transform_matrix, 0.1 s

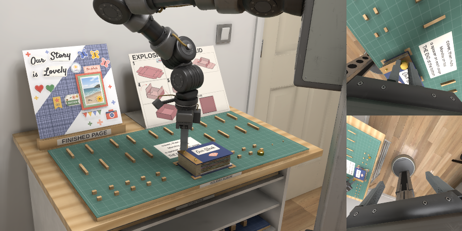R 304 -86 1318, 0 0 -100, 0 -100 0, 110. L 210 465 929, 0 0 -100, 98 20 0, 21. Base. Camera -842 189 1448, 89 27 -37, 30 -95 3
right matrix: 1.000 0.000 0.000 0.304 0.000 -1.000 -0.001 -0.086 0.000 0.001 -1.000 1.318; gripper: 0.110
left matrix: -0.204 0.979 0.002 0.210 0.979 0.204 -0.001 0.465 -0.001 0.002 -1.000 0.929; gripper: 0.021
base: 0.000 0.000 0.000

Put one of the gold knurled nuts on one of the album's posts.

right matrix: 1.000 0.000 0.000 0.305 0.000 -1.000 -0.001 -0.086 0.000 0.001 -1.000 1.318
left matrix: -0.666 0.746 0.002 0.211 0.746 0.666 0.000 0.464 -0.002 0.001 -1.000 0.929; gripper: 0.013
